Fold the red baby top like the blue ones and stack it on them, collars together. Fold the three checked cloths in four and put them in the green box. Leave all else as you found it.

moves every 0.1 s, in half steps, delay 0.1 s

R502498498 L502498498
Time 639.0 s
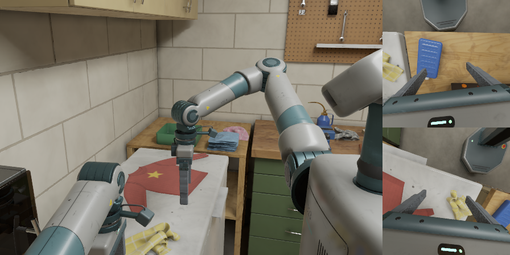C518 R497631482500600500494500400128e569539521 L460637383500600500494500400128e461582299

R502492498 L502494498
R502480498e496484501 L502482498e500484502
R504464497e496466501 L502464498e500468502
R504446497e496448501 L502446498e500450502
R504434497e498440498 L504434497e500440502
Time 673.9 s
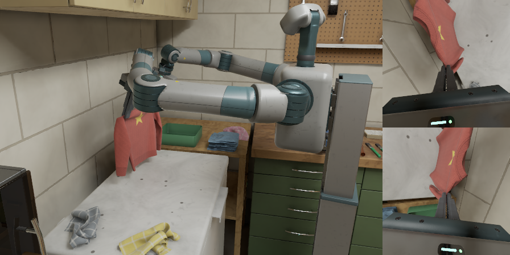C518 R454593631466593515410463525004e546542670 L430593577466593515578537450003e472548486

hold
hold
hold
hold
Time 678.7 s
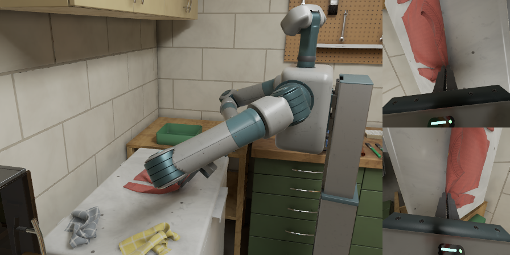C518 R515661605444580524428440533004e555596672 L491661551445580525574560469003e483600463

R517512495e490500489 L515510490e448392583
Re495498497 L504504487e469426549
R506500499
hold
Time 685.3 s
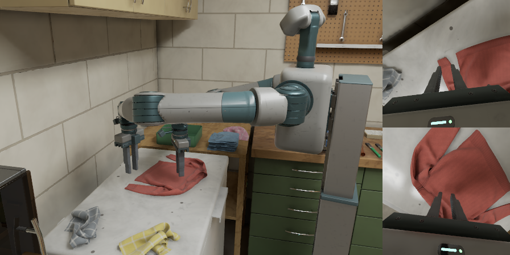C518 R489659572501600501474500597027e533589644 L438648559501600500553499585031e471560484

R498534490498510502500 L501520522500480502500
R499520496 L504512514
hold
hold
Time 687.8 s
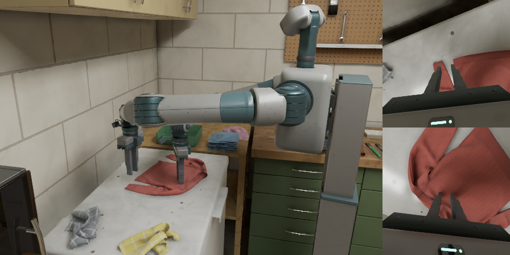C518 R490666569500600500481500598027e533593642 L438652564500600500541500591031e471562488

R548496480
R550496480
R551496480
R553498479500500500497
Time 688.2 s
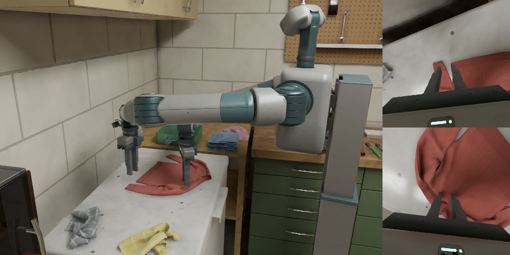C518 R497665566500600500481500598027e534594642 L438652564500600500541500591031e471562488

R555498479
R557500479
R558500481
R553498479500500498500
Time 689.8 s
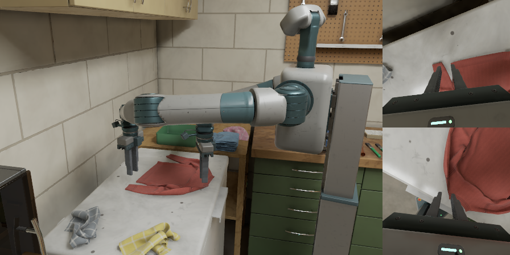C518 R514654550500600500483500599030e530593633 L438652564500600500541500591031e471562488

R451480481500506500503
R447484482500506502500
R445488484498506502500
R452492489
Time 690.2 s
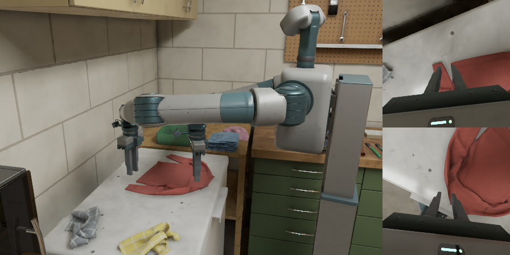C518 R506651547501600500487500599033e527590628 L438652564500600500541500591031e471562488

R463494494
R477498497500502502500
hold
hold
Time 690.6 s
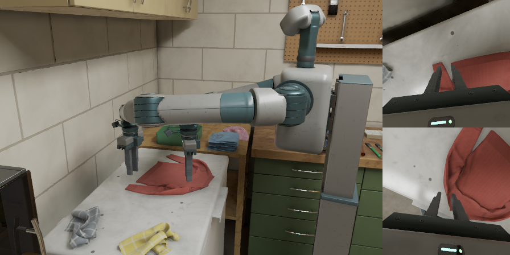C518 R499650546500600500489500599033e526588626 L438652564500600500541500591031e471562488

R502498500
hold
hold
R493498497 L509500507500498500500
R485500494 L516502512
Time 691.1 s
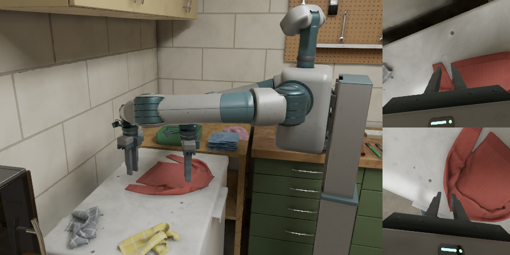C518 R498650545500600500489500599033e526588625 L438652564500600500541500591031e471562488

R472504490500502500500 L525506520
R464508489500502500503 L530510526498498500500
R458514488500504500500 L533514531498496500500
R458518488 L533518531
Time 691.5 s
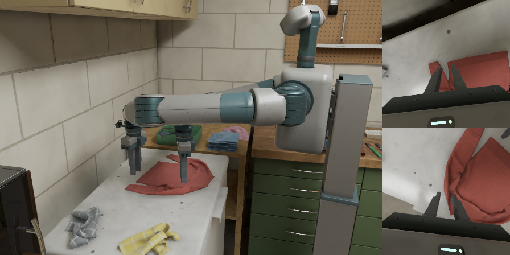C518 R493651544500600500490500600036e525588622 L442654567500600500540500592031e471563490

R466524489498504500500 L526522524500496500500
R474526492 L521524517500496500500
R487532494 L513526508
R494534499 L509528505
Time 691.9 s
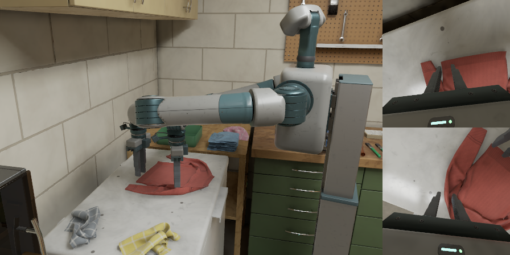C518 R487655542501600500492500600036e525589618 L446658571500600499537500593031e471565494

R500538502 L504530501
R502540502 L502530502
R504536501 L502526500
R502528500 L502518500500500502500
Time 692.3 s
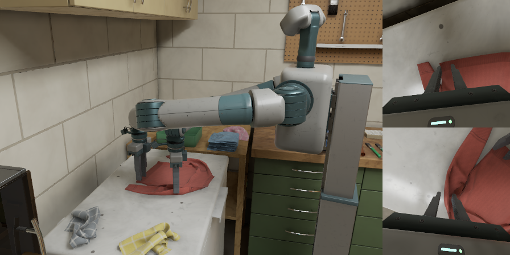C518 R486662542501600500492500600036e526592617 L446663571501600499537500593031e472568495

R502514500 L502510500
hold
hold
L504498501500500500497
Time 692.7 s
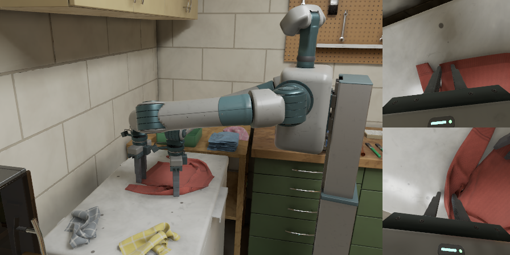C518 R486665542500600500492500600036e526594617 L446665571500600500537500593031e472569495

hold
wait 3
R502500502 L502498502
R502502502 L502500502
R502504502 L502504502500500500503
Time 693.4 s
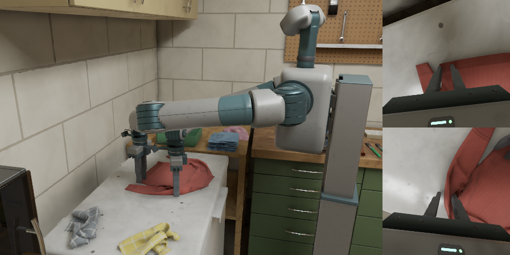C518 R486665542500600500492500600036e526594617 L446666571500600500537500593028e472570495

R502504502 L502506500
R502504502 L502506500500500500497
R504504499 L502506500
R504504499
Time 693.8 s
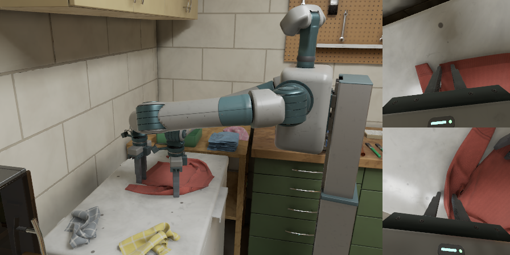C518 R486666542500600500492500600036e527595617 L446666571500600500537500593028e472570495

R502506500
R502506502500502500491 L502506500498500500494
R502504502
hold
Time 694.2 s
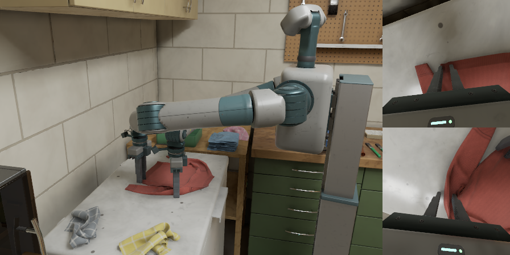C518 R486666542500600500492500600028e527595617 L446666572500600500537500593022e472570496

R502502500 L502504500
R502502500498500500491 L504504499500500500492
hold
R502502502498500500497
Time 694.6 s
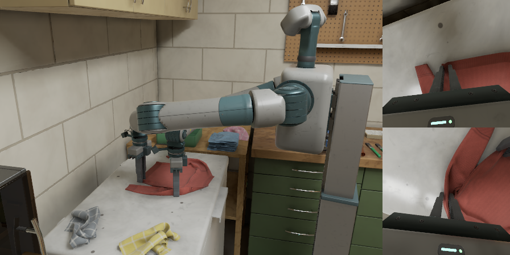C518 R486666542500600500493500600019e527595616 L446666572500600500537500593014e472570496

hold
R502502500500500498494 L502502498498500500494
hold
R502504500500500500497 L502504498
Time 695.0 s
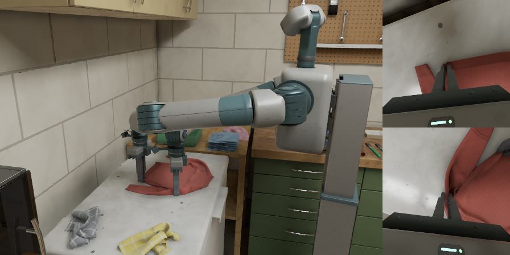C518 R486666542500600500493500600010e527595617 L446666572500600500537500593007e472570495

hold
R504502501498500500495 L504504499500500500495
hold
hold
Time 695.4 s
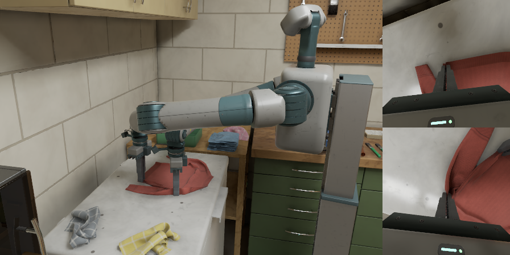C518 R486666542500600500493500600003e527595616 L446666572500600500537500593003e472570496

hold
R502504500
hold
hold
L502502498
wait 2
R504496501 L502500500498500500500
R505486503498504500500 L502496500496500501500
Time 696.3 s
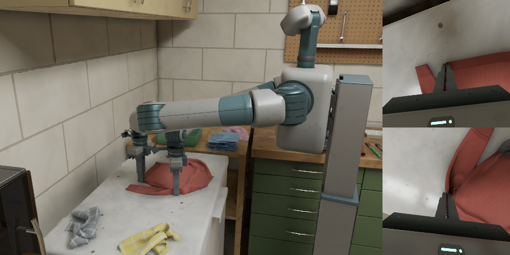C518 R486666542500600500493500600003e527595617 L446666572500600500537500593003e472570495

R505474507496508501500 L504490501494500501500
R506462511494512503500 L504484501494500503500
R508454515492514503500 L505480505492500503500
R511452517492516503500 L505478505492500503500
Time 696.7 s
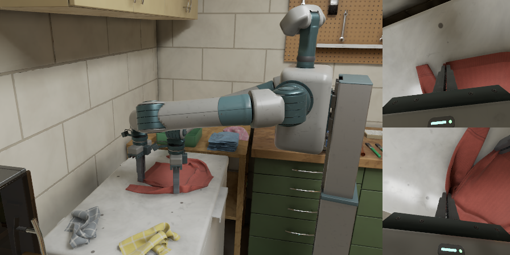C518 R486663543500600498497502600003e527594619 L446666572499600498537502593003e472569497

R511456520492520501500 L505480507492500503500
R512460524490522502500 L503484508490500504500
R513464532488526502500 L506486509490502504500
R516466538488528502500 L506486513488502504500
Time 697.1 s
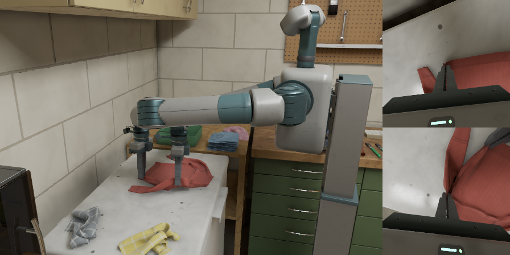C518 R488656546497600493507507600003e528592626 L446662572497600493537507593003e472567500

R519468544488530500500 L508488515489504506500
R519472546488530500500 L509488517487504506500
R520476550488530500500 L506490515487504506500
R520482550488530500500 L506492515489502506500
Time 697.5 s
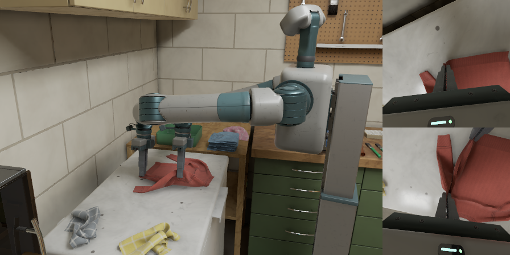C518 R490651552495599487524514596003e531593637 L447661575495599487539514591003e472566506

R520490548486530500500 L506494515489502506500
R519496546484530499500 L508496515486504504500
R517502544484528499500 L506498515485504504500
R517508544483528497500 L506502513485506504500
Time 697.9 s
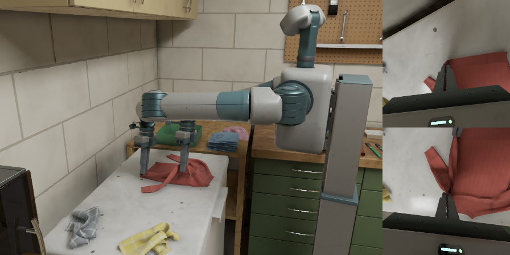C518 R493649560492598480540522589003e538596648 L448660577492598480539522589003e473565513

R517514544483528497500 L506504513485506506500
R517518542481528497500 L508504513485506506500
R517524542481528497500 L508506513485504506500
R516530540482528499500 L508508511485504506500
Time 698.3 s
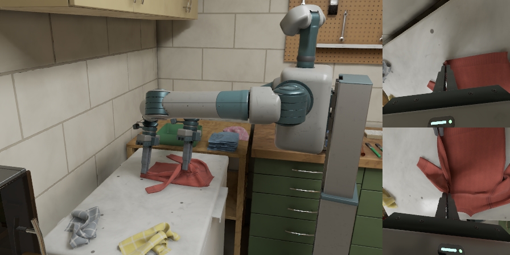C518 R496651568489595472555529579003e546602658 L448661580488595472542531586003e476565521

R516534538484526499500 L506510511486504504500
R514534534486522498500 L506508511486504504500
R511530529488518498500 L505508507490504504500
R509524521490514500500 L505506505492504503500
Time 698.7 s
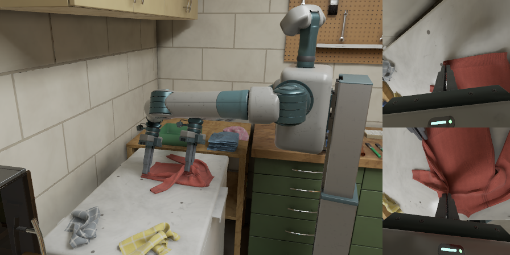C518 R498656575485592464566536566003e557609666 L449662582485592464542539582003e478567529

R506514511494510501500
hold
R502500500500502500500
hold
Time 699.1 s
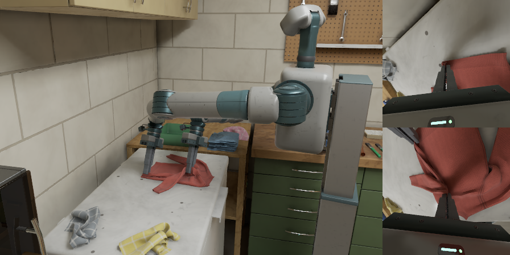C518 R499659578483591461570539560003e563612669 L450663583483591461543542580003e480568533

hold
hold
R502498498
R499498496 L502498498
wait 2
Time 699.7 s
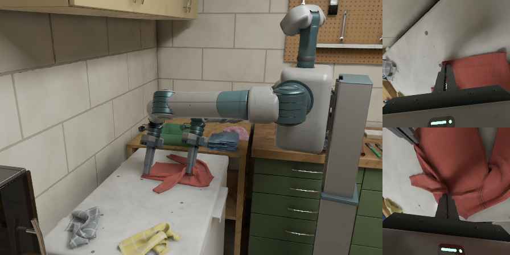C518 R499659578483591461570539560003e563612669 L450663583483591461543542580003e480568532

hold
R499500492 L502498498504500499500
R498502486 L502496500510500496500
R497504482 L502494500515500494500
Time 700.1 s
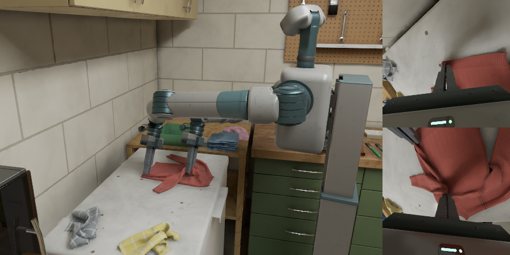C518 R499660577483591461570539560003e562612669 L450663583483591462543541580003e480568532

R498502484500500500510 L502494500517498493510
R498500490502500500505 L502494500517498493504
R499500496504502499504 L502494502517500493500
R502498502506502499500 L502494502519500491509
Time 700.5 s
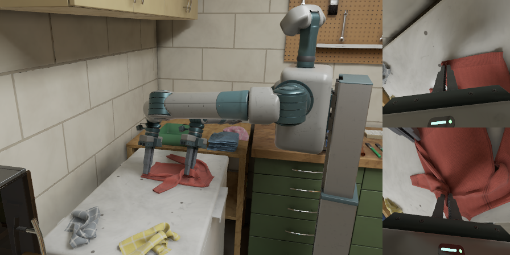C518 R498660575484591462570538560007e561613667 L450663583487595471544532584005e477567526

R503496504506500497507 L502494502519500491517
R505494503508500497500 L504494501519500491500
R505494503508500497506 L505494503519500493506
R505492505508500497500 L504494501517500493500
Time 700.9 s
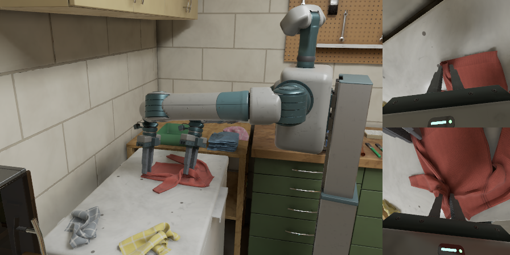C518 R498660576485592465571535561029e559612666 L450662584492598481546520587028e475567519

R507490509510500496506 L502494500515500494506
R508486511510500496500 L502496500513500494500
R508484513510500496500 L502496500513500494500
hold
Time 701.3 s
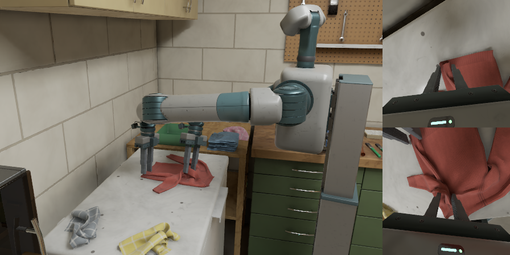C518 R499658577486594470572530562034e557610665 L450662584496599490546511588034e474567513

hold
L502498500502500500500
hold
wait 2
R502502500504500497500 L502500498502500500500
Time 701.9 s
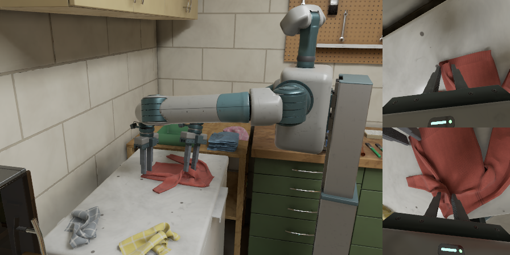C518 R499657578487595472572529563034e556608665 L450661584497600493546507588034e473568510

R502506500510500496500 L502504500504500497500
R504512501515500494500 L504508499508500497500
R507514505521500491500 L504510499510500496500
R511514508521500491500 L505508503510500496500
